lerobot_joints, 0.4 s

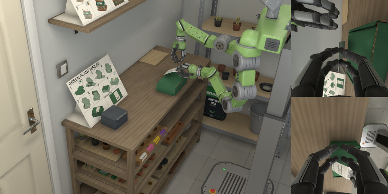R joints 4 27 58 22 134 137 -55, 626 -206 140, -2 11 -99, -100 -2 2, 6, tips 19 -11 147, 18 11 147, -18 11 147, -18 -11 147. L joints -47 -14 33 83 -42 -53 73, 567 -101 132, 96 -16 -24, -24 -1 -97, 0, tips 18 5 146, 18 -8 146, -18 -8 147, -18 5 146. Torso joints 747. Base. Camera -250 1897 1306, 40 -74 -55, -87 -49 2
{"right_j1.pos": 3.6, "right_j2.pos": 26.9, "right_j3.pos": 57.6, "right_j4.pos": 21.6, "right_j5.pos": 134.3, "right_j6.pos": 137.3, "right_j7.pos": -54.6, "right_grip.pos": 5, "right_thumb_x.pos": 18.7, "right_thumb_y.pos": -11.3, "right_thumb_z.pos": 146.7, "right_index_x.pos": 18.4, "right_index_y.pos": 10.6, "right_index_z.pos": 146.5, "right_middle_x.pos": -18.4, "right_middle_y.pos": 10.8, "right_middle_z.pos": 146.6, "right_ring_x.pos": -18.4, "right_ring_y.pos": -11.1, "right_ring_z.pos": 146.9, "left_j1.pos": -46.7, "left_j2.pos": -13.5, "left_j3.pos": 32.7, "left_j4.pos": 83.2, "left_j5.pos": -42.3, "left_j6.pos": -52.8, "left_j7.pos": 73.4, "left_grip.pos": 0, "left_thumb_x.pos": 18.3, "left_thumb_y.pos": 4.6, "left_thumb_z.pos": 146.2, "left_index_x.pos": 18.4, "left_index_y.pos": -8.0, "left_index_z.pos": 146.3, "left_middle_x.pos": -18.4, "left_middle_y.pos": -7.6, "left_middle_z.pos": 146.7, "left_ring_x.pos": -18.4, "left_ring_y.pos": 4.7, "left_ring_z.pos": 146.3, "t1.pos": 746.6, "forward.pos": 0.0, "left.pos": 0.0, "turn_left.pos": 0.0}

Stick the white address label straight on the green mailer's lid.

{"right_j1.pos": -0.6, "right_j2.pos": 28.4, "right_j3.pos": 54.0, "right_j4.pos": 23.8, "right_j5.pos": 137.1, "right_j6.pos": 136.5, "right_j7.pos": -49.3, "right_grip.pos": 5, "right_thumb_x.pos": 18.7, "right_thumb_y.pos": -11.3, "right_thumb_z.pos": 146.8, "right_index_x.pos": 18.4, "right_index_y.pos": 11.3, "right_index_z.pos": 146.8, "right_middle_x.pos": -18.4, "right_middle_y.pos": 11.1, "right_middle_z.pos": 146.9, "right_ring_x.pos": -18.4, "right_ring_y.pos": -10.7, "right_ring_z.pos": 147.1, "left_j1.pos": -46.2, "left_j2.pos": -14.3, "left_j3.pos": 34.4, "left_j4.pos": 82.2, "left_j5.pos": -34.6, "left_j6.pos": -55.9, "left_j7.pos": 70.5, "left_grip.pos": 0, "left_thumb_x.pos": 18.3, "left_thumb_y.pos": 0.1, "left_thumb_z.pos": 144.4, "left_index_x.pos": 18.4, "left_index_y.pos": 0.0, "left_index_z.pos": 142.3, "left_middle_x.pos": -18.4, "left_middle_y.pos": 2.3, "left_middle_z.pos": 142.6, "left_ring_x.pos": -18.4, "left_ring_y.pos": -2.3, "left_ring_z.pos": 143.3, "t1.pos": 746.7, "forward.pos": 0.1, "left.pos": -0.2, "turn_left.pos": 0.0}
